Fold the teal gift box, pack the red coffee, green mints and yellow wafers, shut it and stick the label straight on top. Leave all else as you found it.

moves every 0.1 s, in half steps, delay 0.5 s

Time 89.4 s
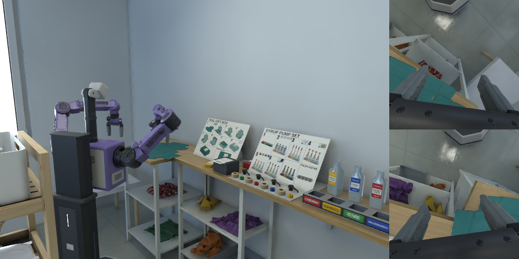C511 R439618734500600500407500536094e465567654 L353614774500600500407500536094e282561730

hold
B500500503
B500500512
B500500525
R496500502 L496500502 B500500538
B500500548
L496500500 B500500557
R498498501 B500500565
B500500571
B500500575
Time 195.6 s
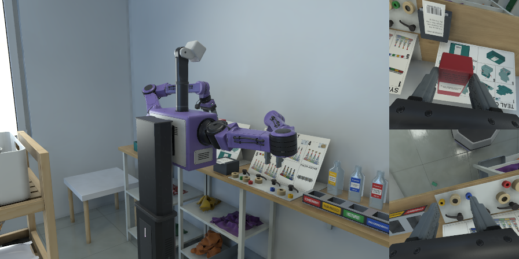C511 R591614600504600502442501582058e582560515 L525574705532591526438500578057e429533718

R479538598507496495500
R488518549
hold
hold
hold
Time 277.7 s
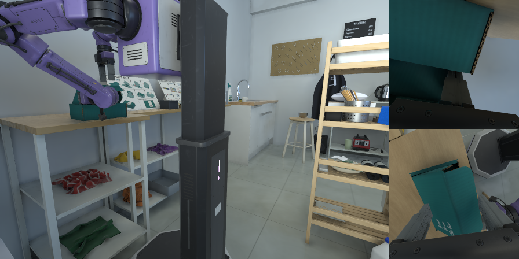C510 R390483498504600498575496434088e457416546 L369503475419502559441504419002e367451395

R489538493498502498500
R489552489498504496500
R489550491496504496489
R491536493e485526495
R492518501 L498504502496500498516
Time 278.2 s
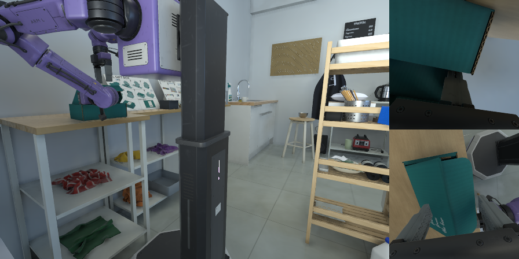C510 R389485495504600497579495438088e454417544 L369503475419502559441505419002e367451395

R494508503500500500500 L498504502
L500502500
R498506502 L513498491
L528496479498502498500
L538494474496504498500
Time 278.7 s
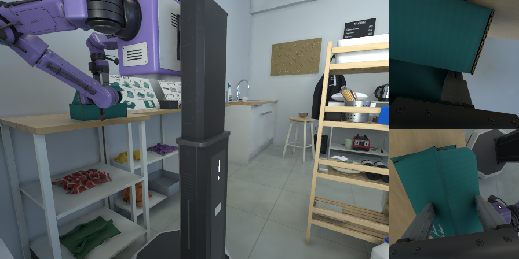C510 R386494493506600495577492437077e451423543 L369503475419502559441505419002e367451395

R500502500 L531494467496502498500e498496482
L479496448489484487500e498474456
R500502500500500500497 L420496428479464476500e501450432
R500508500507500507500 L385492435470462461500e505402415
R500514500514500517500 L381488458464474447512e520374418
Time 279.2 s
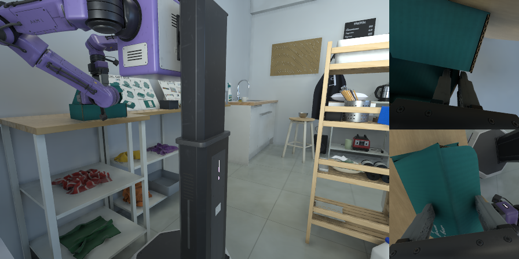C510 R386495494506600495577492437077e450423543 L372503474420504560441504420018e367451394

R500516500518500522500 L394484485461492438500e534366418
R500514502521500524494 L412480503461504434500
R498512502521500524495 L431480513461516432500
R496512504521500524494 L446480520463524433500
R494512505519500524500e501486494 L458480522465528435500e521438510
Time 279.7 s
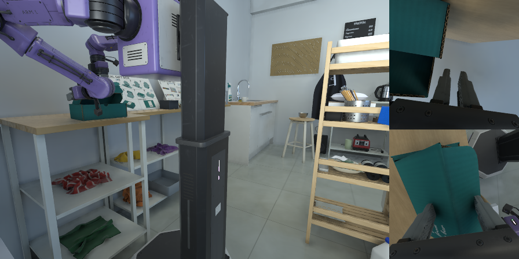C510 R386495494505600496577493437074e451423543 L364502461414522546453501412018e367442383

R494512505518500522495e499490494 L468480523468530439500e507462529
R496510504516500520500 L484484520478524458500e499482528
R498512502514500517497 L495492513490514477500
R502516498514500517500
R506522495516500516500
